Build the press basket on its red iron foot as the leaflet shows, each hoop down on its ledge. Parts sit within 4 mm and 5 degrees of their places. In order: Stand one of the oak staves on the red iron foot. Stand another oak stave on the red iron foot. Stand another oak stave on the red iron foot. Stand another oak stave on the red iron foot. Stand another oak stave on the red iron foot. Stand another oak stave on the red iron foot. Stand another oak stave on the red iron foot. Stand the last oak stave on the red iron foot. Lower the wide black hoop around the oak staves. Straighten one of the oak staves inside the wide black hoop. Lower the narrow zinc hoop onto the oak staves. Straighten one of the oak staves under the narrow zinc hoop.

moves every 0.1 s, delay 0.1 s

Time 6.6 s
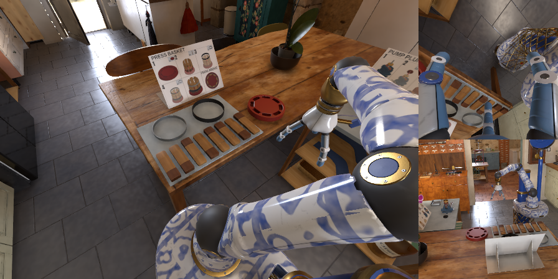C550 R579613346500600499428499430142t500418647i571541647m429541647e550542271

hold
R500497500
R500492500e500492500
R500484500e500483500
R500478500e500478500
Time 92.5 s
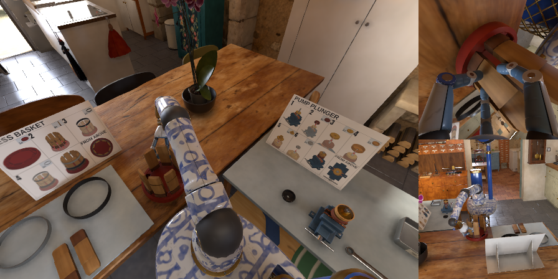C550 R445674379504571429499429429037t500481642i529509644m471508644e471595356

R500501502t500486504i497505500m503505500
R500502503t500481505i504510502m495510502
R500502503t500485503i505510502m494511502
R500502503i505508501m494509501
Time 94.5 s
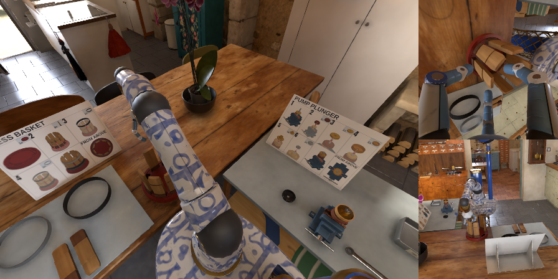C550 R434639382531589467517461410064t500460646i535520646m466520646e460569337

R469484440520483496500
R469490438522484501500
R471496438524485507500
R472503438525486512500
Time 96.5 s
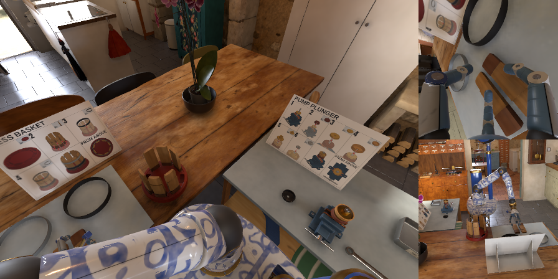C550 R377679282446563555544578455064t500460646i535520646m466520646e441565247

hold
hold
hold
hold
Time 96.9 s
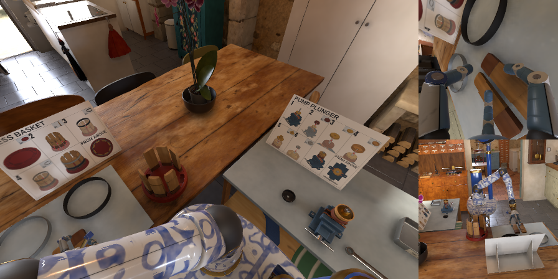C550 R377679283445563555544578455064t500460646i535520646m466520646e441565247

R500508501
R500516501
R500516500
R500511500e496510495
R502506501
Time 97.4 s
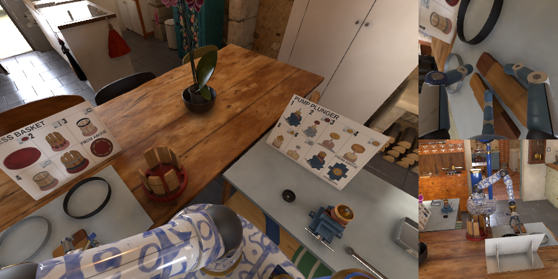C550 R377685283445563555544578455064t500460646i535520646m466520646e438569247

R503504503
R504503505
R505503505m501504501
R505503505m501505501
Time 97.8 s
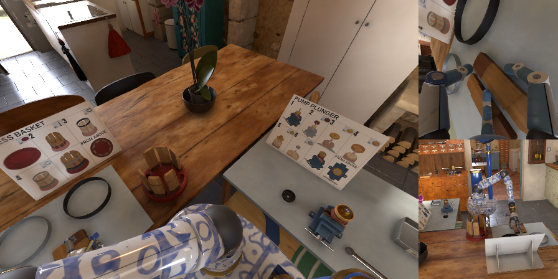C550 R378686284445563555543578454063t500460646i535520646m465516646e438570246

R505503505
R502503503m501505500
R500502500m500502500
hold
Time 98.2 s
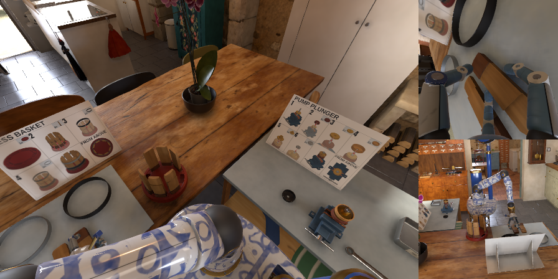C550 R379687285445563555543578455064t500460646i535520646m466521647e437571246

Rm500501500
hold
Rm499501500
Rt500502500i498499500m502499500
R500500499t500508500i493496500m507495500
R499501499t500511500i490494500m510494500
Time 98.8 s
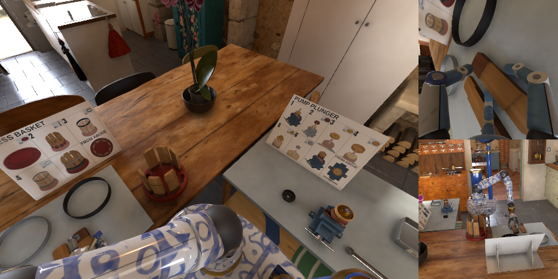C550 R379688285445563555544578455061t500462646i534520646m467520647e437571246

R499501499t500508500i493496500m506496500
R499501499t500500499i495498498m504498498
Rt500504498i488495495m512494495
R500499500t500510495i480490491m520490491
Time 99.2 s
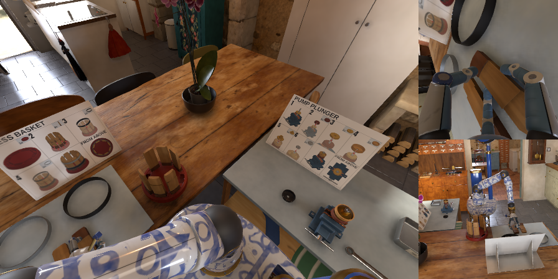C550 R379688284445563555544578455050t500470646i530515647m470515647e437572246

R500492500t500511495i479490491m521490491
R500485501499500501500t500507497i480492492
R500478506495503501500t500502500
R500474512489506502500t500500501i480496494m520496493
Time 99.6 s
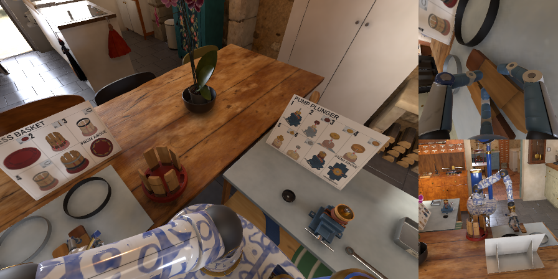C550 R379684285445563554543577453038t500481641i529509644m471509645e438569247

R502474520482511504500
R505475526477515506500
R508476530475517507500
R511477532474519507500
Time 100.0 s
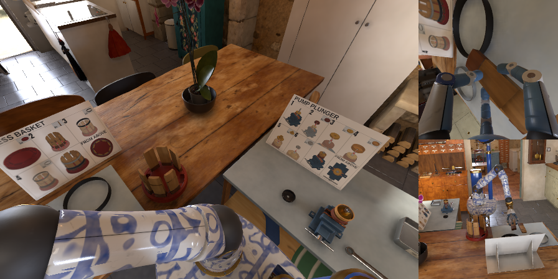C550 R380673294449574544527563427038t500481642i529509645m471509645e444555260

R514477533475521507500
R516476534476522508500
R517474536478523509500
R519472538479524509500
